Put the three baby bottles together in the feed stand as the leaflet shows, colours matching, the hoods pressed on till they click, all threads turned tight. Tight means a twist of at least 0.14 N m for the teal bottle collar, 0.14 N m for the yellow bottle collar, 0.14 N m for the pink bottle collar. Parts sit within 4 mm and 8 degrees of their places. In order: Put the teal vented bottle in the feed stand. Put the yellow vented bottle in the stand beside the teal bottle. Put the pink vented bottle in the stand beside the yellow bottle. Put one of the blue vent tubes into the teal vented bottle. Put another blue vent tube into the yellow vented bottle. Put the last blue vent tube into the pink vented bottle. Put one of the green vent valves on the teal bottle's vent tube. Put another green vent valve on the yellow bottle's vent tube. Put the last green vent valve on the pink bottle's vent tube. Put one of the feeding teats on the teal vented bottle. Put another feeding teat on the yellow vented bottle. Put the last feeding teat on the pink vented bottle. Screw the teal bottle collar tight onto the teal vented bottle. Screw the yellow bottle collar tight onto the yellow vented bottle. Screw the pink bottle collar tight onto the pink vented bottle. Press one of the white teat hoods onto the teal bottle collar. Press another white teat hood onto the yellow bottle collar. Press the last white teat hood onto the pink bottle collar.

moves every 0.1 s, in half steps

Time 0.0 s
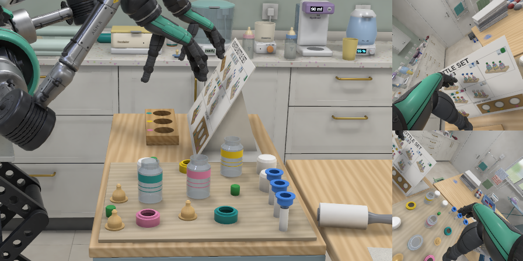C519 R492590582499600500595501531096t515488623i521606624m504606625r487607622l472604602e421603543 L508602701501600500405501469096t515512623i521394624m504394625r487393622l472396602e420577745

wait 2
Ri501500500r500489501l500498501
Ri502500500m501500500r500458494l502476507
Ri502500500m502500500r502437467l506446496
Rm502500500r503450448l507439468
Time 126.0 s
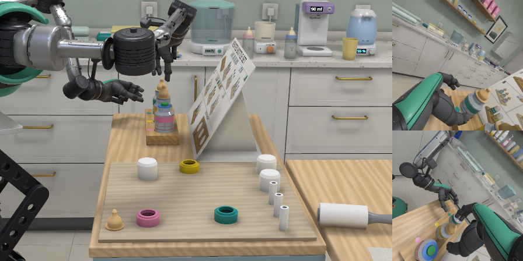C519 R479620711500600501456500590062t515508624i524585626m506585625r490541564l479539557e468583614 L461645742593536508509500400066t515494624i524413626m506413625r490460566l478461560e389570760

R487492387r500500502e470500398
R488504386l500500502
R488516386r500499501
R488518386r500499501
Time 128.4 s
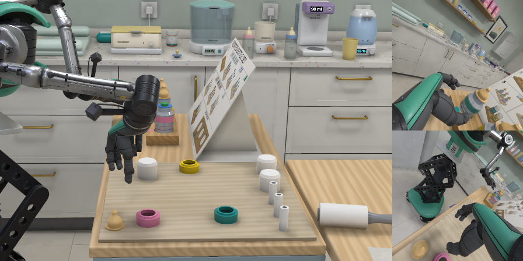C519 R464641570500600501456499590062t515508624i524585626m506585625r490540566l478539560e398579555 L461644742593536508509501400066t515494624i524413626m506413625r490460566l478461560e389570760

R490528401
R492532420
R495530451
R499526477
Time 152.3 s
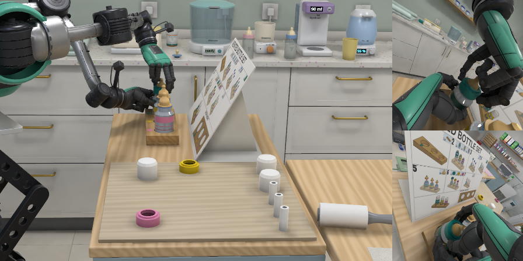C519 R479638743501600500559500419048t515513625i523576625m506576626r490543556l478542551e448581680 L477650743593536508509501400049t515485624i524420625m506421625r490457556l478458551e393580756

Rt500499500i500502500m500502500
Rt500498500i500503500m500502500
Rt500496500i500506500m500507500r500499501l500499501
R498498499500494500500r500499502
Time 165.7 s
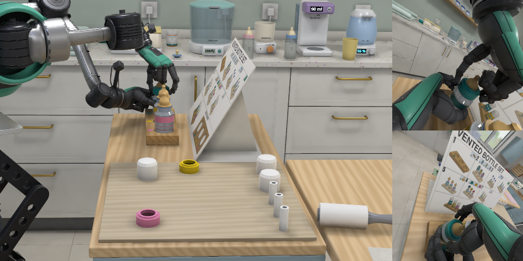C519 R478639743500600500593500463058t515510625i524583625m506583625r490541565l478539559e457582670 L477650743593536509509501400049t517485624i524420625m506421625r490457556l478458551e393580756

R498498499500396500500e548476412
R498498499500396500500
R500498500502398501500r500500501
R500500500502398501500e529498411
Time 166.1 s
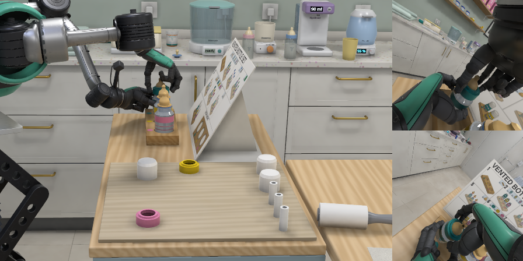C519 R478640743500600499593500536058t515510625i524583625m506583625r490540566l478539559e466579652 L477650743593536509509501400049t516485624i524420625m506421625r490457556l478458551e393580756

R500498500502396501500
R500498500502396501500
R500500500502398501500e510510446
R502498501503404499500 Lt500474494
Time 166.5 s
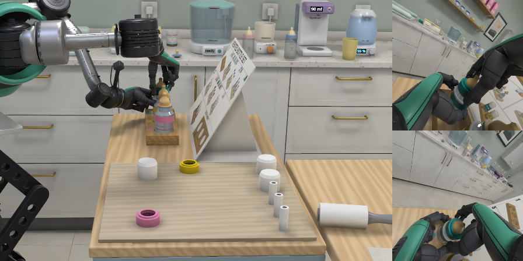C519 R478640743500600499545501590058t515510625i524583625m506583625r490540566l478539559e469580638 L477650742593536509509501400049t516485624i524420625m506421625r490457556l478458551e393580756

R504498501503410499500
R504498501502412501500
R502500501501412503500
R502500501501410503500
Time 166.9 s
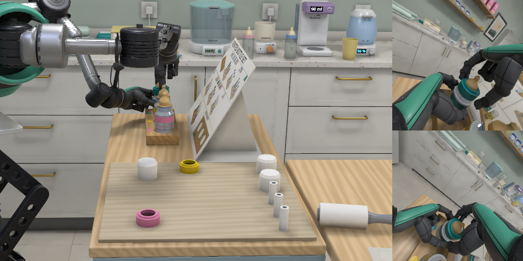C519 R478639743500600500483501598058t515510625i524583625m506583625r490540566l478539559e469585636 L477650742593536509509501400049t515485624i524420625m506421625r490457556l478458551e393580756

R502500501499404502500
R502500501500400500500
R496500502502408501500e474508591
R497500501502424501500
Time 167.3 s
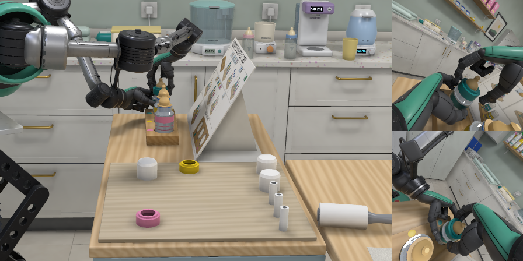C519 R478639743500600501426499567058t515510625i524583625m506583625r490540566l478539559e466590651 L477650743593536509509501400049t515485624i524420625m505421625r490457556l478458551e393580756

R497500501500454500500
R498500499498480499500
hold
hold
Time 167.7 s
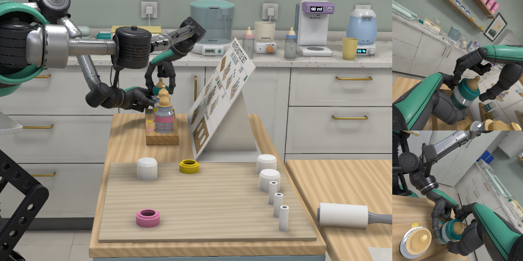C519 R478639743500600500417500555058t515510625i524583625m506583625r490540566l478539559e463590659 L477650742593536509509501400049t515485624i524420625m506421625r490457556l478458551e393580756

R500502500t500502500i499498500m500499500
Rt500507500i499493500m500493500
R500502500i500492500
Rt500507500i500497500m500497500r500500499
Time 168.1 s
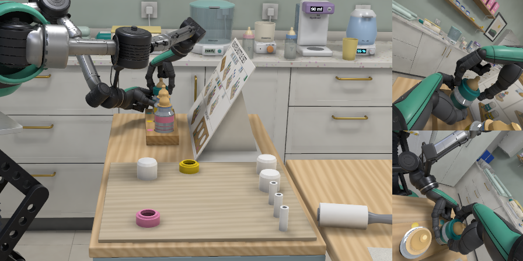C519 R478640743500600500417500555048t515515625i524577625m506578625r490540566l478539559e463590659 L477650743593536509509501400049t515485624i524420625m506421625r490457556l478458551e393580756

Rt501516497i499494499m500494498r500500497l501501498
R500500500500506500500t502527494i499489498m500489497
R500500500500532500500t502527494i499487498m500487497r500500497l501501497
R500498500500560500500t502528493i499484497m499484496r500500497
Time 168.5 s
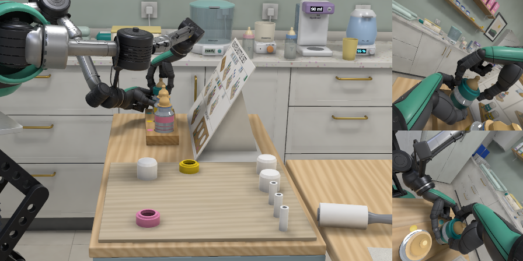C519 R478640743500600500426500567045t515518624i524577625m507578625r490540563l479540557e464590656 L477650743593536508509500400049t515485624i524420625m505421625r490457556l478458551e393580756

R501498498500586500500l500500498e530490406
R501500498500602500500r500500497l500500498
R498498499502600501500i498486497l500500498
R497498501503592499500e509460451
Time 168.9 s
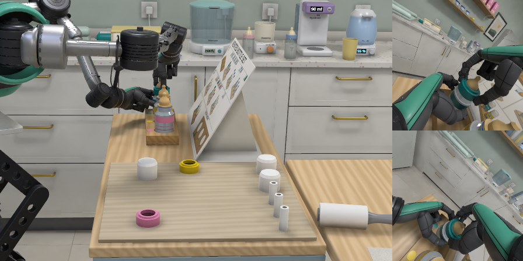C519 R478640743500600499484500599044t515517625i524576625m506577625r490540560l479540554e469587639 L477650742593536508509501400049t515485624i524420625m506421625r490457556l478458551e393580756

R499498502503586499500r500501497l500501498
R500498500502586501500
R500498500501586503500
R500500500499592502500t502529492r500501499l500501498
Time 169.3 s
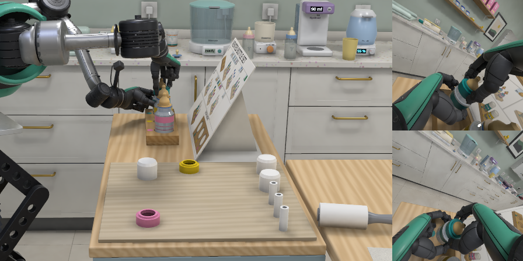C519 R478640743499600500544500590044t516517625i524576625m506577625r490541557l478541552e469580636 L477650742593536508509501400049t515485624i524421625m506421625r490457556l478458551e393580756

R499500502498602499500
R499498502498608499500
R499498502500610500500r499501499
R500500500500598500500
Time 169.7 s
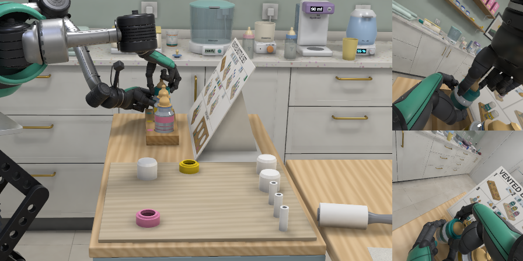C519 R478640743500600501594500535044t516517624i524576625m506577625r490542556l478542551e467578647 L477650743593536509509501400049t515485624i524421625m506421625r490457556l478458551e393580756

R498500499498582499500e475498572
R498500499497564501500
R498500499499552502500
R498500499499544502500
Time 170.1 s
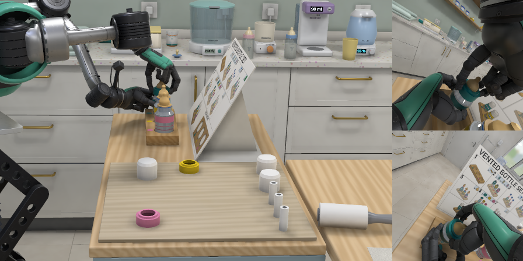C519 R478640743500600501600500492044t514517624i524576625m506577625r489542556l478542551e463579659 L477650742593536508509501400049t514485624i524421625m506421625r490457556l478458551e393580756

R498500499499542502500
R498500499499542502500 Lt503473494
R498500499500542500500
R498500499498542499500
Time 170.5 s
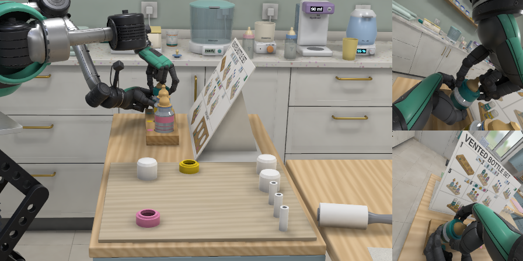C519 R478640743500600501593500463044t511518624i524575625m506577625r489542556l478542551e459581666 L477650742593536508508501400049t514485624i524421625m506421625r490457556l478458551e393579756

R500500500499544502500t507529492m500485496
R500500500499544502500t510529493e475506534
R498502499499544502500 Lt505474494m500514496
R498502499500532500500t514529493m499484496 L499500504500498500500
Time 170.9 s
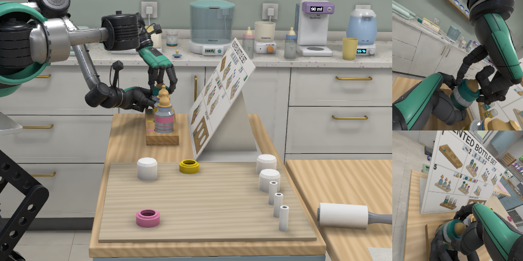C519 R478640743500600500578500438043t507518624i525575625m507578625r489542556l478542551e454583674 L477650742593536507507501400049t513485624i525421625m507420626r490457556l478458551e393579757

L499500504
Rt517529493i496487498 Lt507473495m499515496
hold
Rt515527494i497488498m499485496 Lt507476496i498511499m499513496
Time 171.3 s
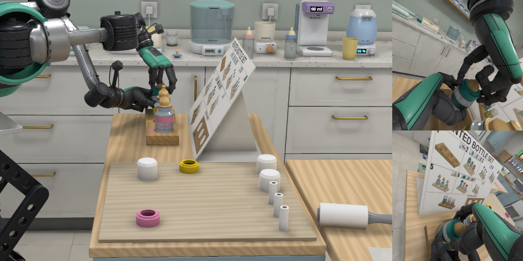C519 R478640743501600500577499436044t510518624i525575625m507578625r489542556l478542551e453583675 L477650742593536506507501400049t513485624i525421625m506421625r490457556l478458551e393579757

Rt505512498i498494499m500493498 Lt503489499i499505500m500506499
R500500500t497500500i500499500m501500500 L502500501t499500500i500500499m500499500
Rt497499500i500501500m500501500 L503500499t499501500i500499500m500498500
Rt498499500i500501500m500502500 Lt500501500i500498500m500497500
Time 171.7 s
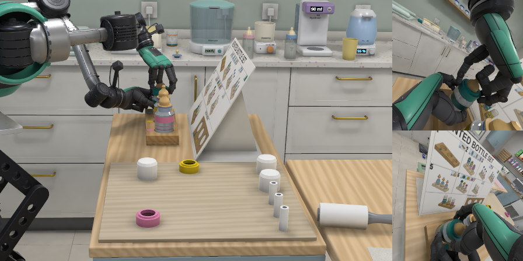C519 R478640743501600500576499435048t508516624i526577625m507579625r489542556l478542551e453583675 L477650742593536508508501400053t513487624i525419625m507419625r490457556l478458551e393579757

Rt500499500i500502500m500502500 Lt500501500i500498500m500497500
Rt500497499i500503500m500504500 Lt500503500i500497500m500496500
Rt503496500i499503500m499502500r500500503l500499503 L500498500t501503500i500499500m500499500r500501504l500501502
R500482500t505493500i498508500m499506500r500499504 L488494499t502507500i499495500m500495500l501503503
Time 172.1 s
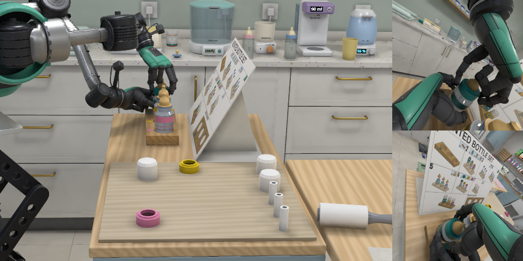C519 R478640743500600500576500435054t509512624i525580625m507583625r490542558l478541552e453583675 L477650742593536508509501400059t513490624i525417625m507416625r490458558l478459552e393580756

R498458499t505490500i498512500m499511500r501497505l501498506 L471488500t502505500m500497500r501503504l501502505
R501442484500492500500t504488500i499513500m500513500r500498505l501499503e516458477 L453480497r500501505l500501503
R504444459500480500500i500508500m500508500r500499505l500500503e535444444 L445478496t500500501r500501505l500500502
R508460438500470500500i500503500m500502500l500500502e550462416 L446478483r500500504l500500502
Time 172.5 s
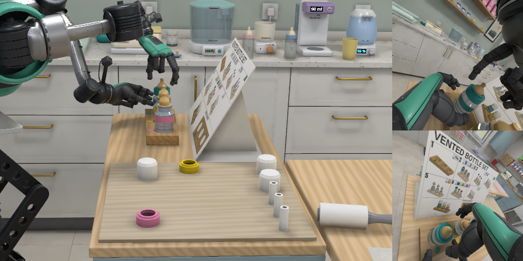C519 R479629738501600500582500442079t514500624i524594625m506595625r490540564l478540557e457576670 L467647742593536508508500400066t515494624i524413625m507413625r490460564l478461556e390576760

R509482426500464500500t501499500m500499500 L456482468
R510498425499462502500r500500501 L476488450r500500502l501500502
R510506425499462502500r500500501l501500501 L494496441r500500501
R510510425499462502500 L503500435l500500502
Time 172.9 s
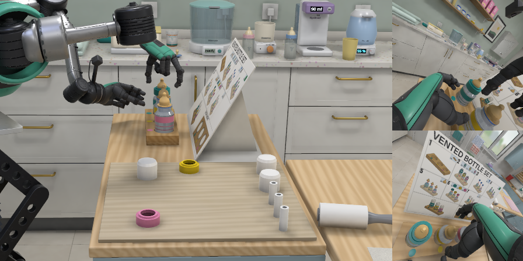C519 R481629722500600500594500467079t515500624i524594625m506594625r490540566l479540558e466574649 L463645731593536508509501400066t515494625i524413625m507413625r490460566l479461558e392575757

R510512425500460500500 L506500434l500500501e520536475
R508514424500460500500l500499501 L503500442e511548488
R508514424498462499500 L503500456e504546498
R509514426498462499500 L502500472e502530497
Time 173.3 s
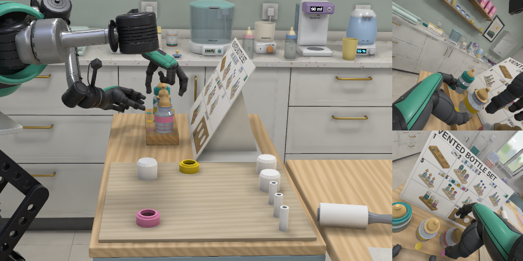C519 R483632706501600500600499495079t515500624i524594625m506594625r490540566l478539559e469574626 L464645720593536508509501400066t515494625i524413625m507413625r490460566l479461559e395583754

R509514426500462500500
R508514424499462502500
R508516424499462502500 L500500500
R508516424500462500500
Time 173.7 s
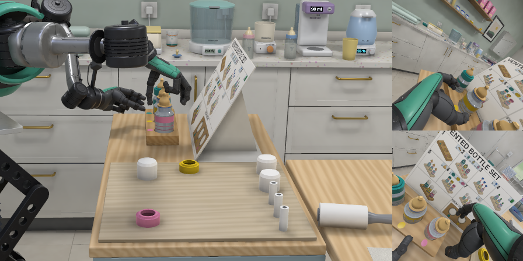C519 R484635691500600500597500523079t515500624i524594625m506594625r490540566l478539559e465578602 L464645720593536508509501400066t515494625i524413625m507413625r490460566l479461559e395585753

R508514424500462500500
R508514424500462500500
R509514426500460500500
R509514426500460500500
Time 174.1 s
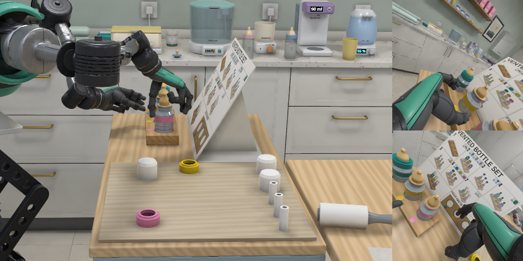C519 R486638675500600500587500549079t515500624i524594625m506594625r490540566l478539559e452583580 L464645720593536508509501400066t515494625i524413625m507413625r490460566l479461559e395585753

R510514425500462500500
R510514425500462500500
R512516426500462500500e425520450
R513516427498460499500e433520460
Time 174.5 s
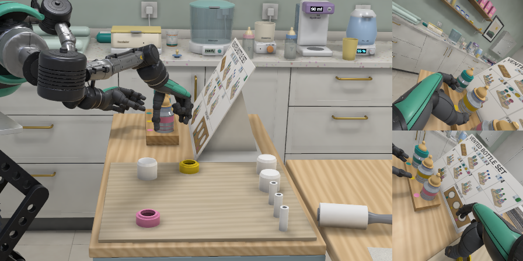C519 R488642660500600500571500571079t515500624i524594625m506594625r490540566l478539559e436586567 L464645720593536508508501400066t515494625i524413625m507413625r490460566l479461559e395585753

R515514428500460500500e442518468
R515512431500460500500
R515516431500460500500
R522516435498460499500
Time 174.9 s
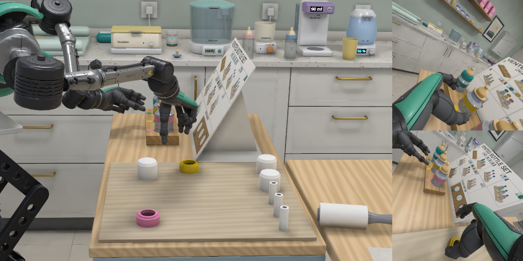C519 R492644645500600501548499588079t515500624i524594625m506594625r490540566l478539559e426589561 L464645720593536508509501400066t515494625i524413625m507413625r490460566l479461559e395585753

R530516441498460499500
R538522458499464502500
R544530474499470502500
R535532488498480499500
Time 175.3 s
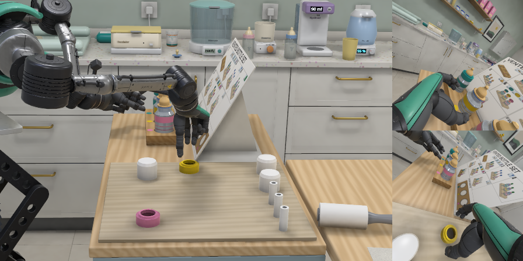C519 R500650637499600500526500597079t515500624i524594625m506594625r490540566l478539559e429589563 L464645720593536508509501400066t515494625i524413625m507413625r490460566l479461559e395585753

R518528495
R503520499500498500500
R498512499
R498506499
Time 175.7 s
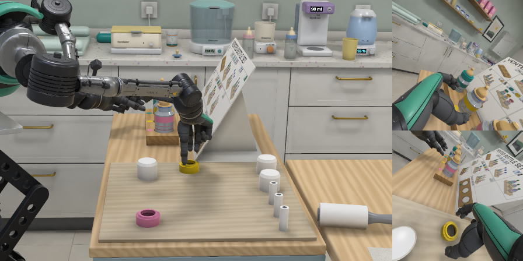C519 R501654636500600500524500597079t515500624i524594625m506594625r490540566l478539559e432588564 L464645720593536508509501400066t515494625i524413625m507413625r490460566l479461559e395585753

hold
hold
R499500502
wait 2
R502512501t500503500i500499500m500499500 L519506501e499518502
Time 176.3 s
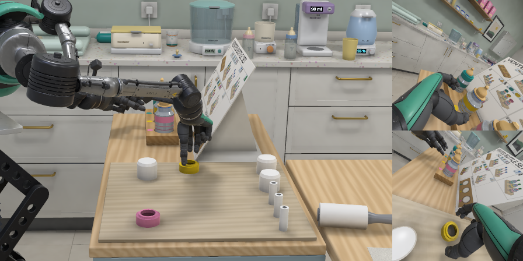C519 R501654637500600500524500597079t515500624i524594625m506594625r490540566l478539559e432588564 L464645720593536508509501400066t515494625i524413625m507413625r490460566l479461559e395585753

R502526504t500509500i500493500m500493500 L538512504e497536501
R502534504t500514500i500488500m500488500 L547518505e497538501
R502530501t500513500i500488500m500488500 L547516505e501530491
R498522499t500512500i500488500m500488500 L544518503
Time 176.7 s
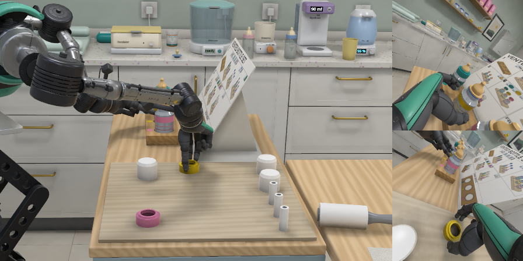C519 R501660637499600500524500597056t515512624i524583625m506583625r490540566l478539559e434588565 L473648721593536509509501400066t515494625i524413625m507413625r490460566l479461559e395592753

R498510499t500499500i500499500m500499500 L539512503
Rt500505500i499497500m500498500r500500499l501500499 L526510501
R500502500t501513498i499495499m500495498r500500497l501500498 L514504500
Rt502522496i499489498m500489497l501500497
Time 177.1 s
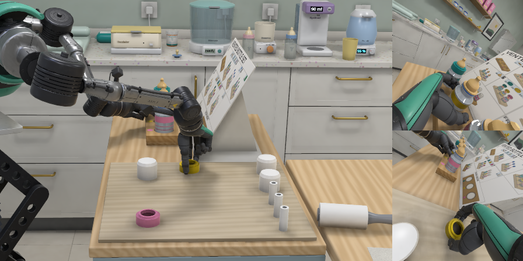C519 R501662637500600500524500597047t515517624i523579625m506579625r490540565l479539559e434588566 L479650721593536508509501400066t515494625i524413625m507413625r490460566l479461559e396594750

Rr500500497 L502500501
Rt501520496i499488499m500489498r500500497l501500497
Rr500500497
R500496500t501523495i499488498m499488498r500500497l500500498 Li500503500m500503500
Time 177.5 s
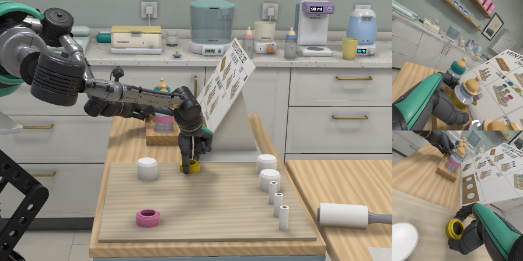C519 R501662637500600500524500597045t515518624i524577625m507578625r490540561l479539555e434588566 L479650721593536508509501400066t515494625i524413625m507413625r490460566l479461559e396594750

R500476500t502525494i499487498r500501497l500500498 L499500502t500494500i500509500m500508500
R499452502500498500500l500501498 L499500504t500490500i500512500m500512500
R497424508500496500500m500488497r500501498e487506494 Li500506500m500507500
R494404515500494500500e493504496 Lt500496500i500501500m500501500
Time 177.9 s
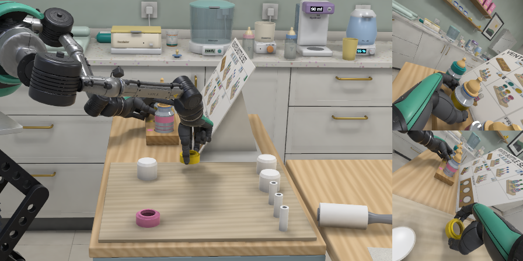C519 R501653638500600500523500597045t515518624i524577625m506578625r490540558l479540553e433588565 L479650722593536508509501400052t514489625i524421626m507421626r490460566l479461559e396594750

R491396530500488500500r500501498l500501499e508500506 Lt501492499i499504500m500504499r500500499l500500499
R487402547500480500500 Lt502482498i499509499m499509498r500500497l501500498
R485414565500472500500 Lt502475495i499513498m499513496l501499497
R481430579499466502500r499501499l500501499 Lr500500497
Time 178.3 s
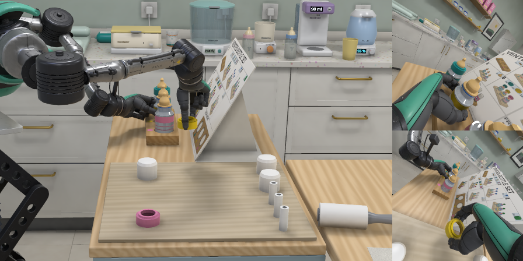C519 R499633647500600500510500600045t515518624i524577625m506578625r490541557l478541552e437587567 L479650722593536508509501400050t515487625i524422626m506422625r490460564l479461557e396594750

R479448587499464502500 Lt502473494i499516497m500515496r500500497l501500498
R477464591500464500500 Lr500500497l500500498
R476478592500462500500 Lr500500497l500500498
R477482591500462500500 Lr500500497l500500498
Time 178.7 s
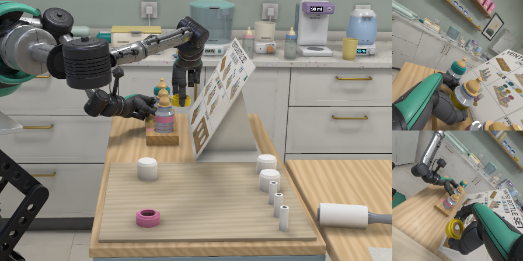C519 R494624665500600500483500599045t515518624i524577625m506578625r490542556l478542551e449581577 L479650722593536508509501400050t515487624i524423625m507422625r490460560l479460554e396594750

R477486591500462500500
R477486591502462501500 Lt502473495i498514498r500499497l500499498
R477486591502462501500e545474579
R477486591501462498500e542476584
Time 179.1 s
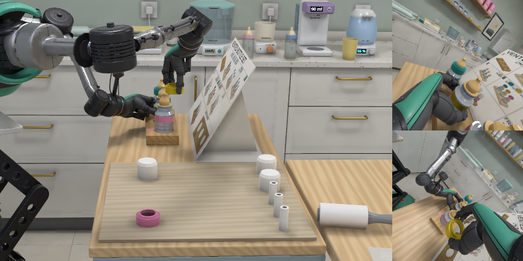C519 R489621684499600500457500590045t515518624i524577625m506578625r490542556l478542551e460576593 L479650722593536508509501400050t515487624i524423625m507423625r490459557l479460552e396594750

R477486591501462498500e538478591 Lr499499499l500499499
R477490591500462500500e533484597 L499500502
R479490592500464500500e526486600
R477496591500464500500e520492606 Lr500498499
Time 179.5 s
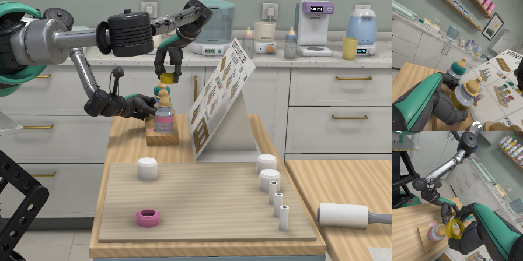C519 R485619703500600499434500575045t515518624i524577625m506578625r490542556l478542551e467572613 L479650722593536508509501400050t515487624i523423626m506423625r490458556l478459551e396594750

R475508590502462501500e512502607
R477522584502464501500e506510605
R486542560501476498500
R492554533501488498500
